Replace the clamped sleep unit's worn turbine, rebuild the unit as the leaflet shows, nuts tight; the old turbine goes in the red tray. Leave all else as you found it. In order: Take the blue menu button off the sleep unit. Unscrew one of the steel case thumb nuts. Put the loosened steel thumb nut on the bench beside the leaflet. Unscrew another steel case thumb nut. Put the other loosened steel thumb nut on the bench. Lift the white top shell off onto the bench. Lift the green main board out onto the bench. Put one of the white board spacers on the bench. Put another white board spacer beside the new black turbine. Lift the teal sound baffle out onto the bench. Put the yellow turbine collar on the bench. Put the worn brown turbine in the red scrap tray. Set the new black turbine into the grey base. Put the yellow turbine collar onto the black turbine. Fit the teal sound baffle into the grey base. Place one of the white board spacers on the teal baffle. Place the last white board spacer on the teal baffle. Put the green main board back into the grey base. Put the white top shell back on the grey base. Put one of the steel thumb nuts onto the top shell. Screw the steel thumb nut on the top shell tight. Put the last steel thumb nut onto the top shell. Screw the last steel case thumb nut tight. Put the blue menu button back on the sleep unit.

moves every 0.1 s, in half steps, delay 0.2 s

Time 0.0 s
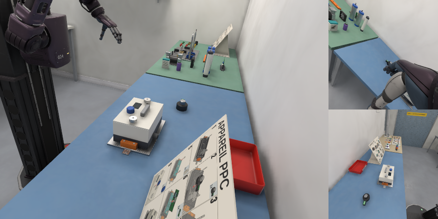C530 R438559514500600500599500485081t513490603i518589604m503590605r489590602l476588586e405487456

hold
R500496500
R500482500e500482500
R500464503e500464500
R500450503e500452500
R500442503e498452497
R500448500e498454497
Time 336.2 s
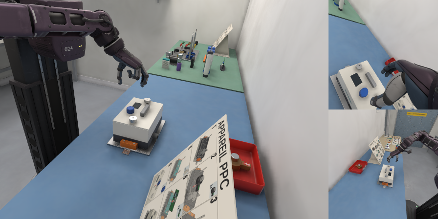C530 R479568411500600500600500509061t512503604i520576605m505576605r492534555l482533550e406521363

done
